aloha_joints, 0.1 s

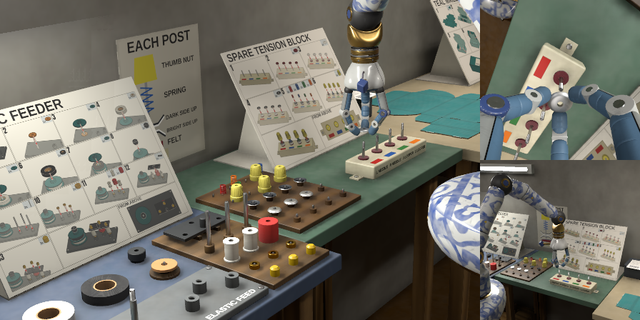R joints 11 35 -30 101 22 50 -36, 447 -261 105, -1 0 -100, 97 -26 -1, 23, tips 0 -20 146, 17 9 147, -17 9 147. Torso joints 520. Base. Camera -34 1266 582, 44 -84 -32, -89 -45 -4
[0.194, 0.607, -0.527, 1.769, 0.377, 0.876, -0.632, 0.16, 0.000, -0.020, 0.146, 0.017, 0.009, 0.147, -0.017, 0.009, 0.147, 0.520, 0.000, 0.000, 0.000]

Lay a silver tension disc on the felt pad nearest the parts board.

[0.194, 0.612, -0.524, 1.768, 0.379, 0.872, -0.631, 0.05, 0.000, -0.016, 0.144, 0.010, 0.006, 0.144, -0.010, 0.007, 0.144, 0.520, 0.000, 0.000, 0.000]
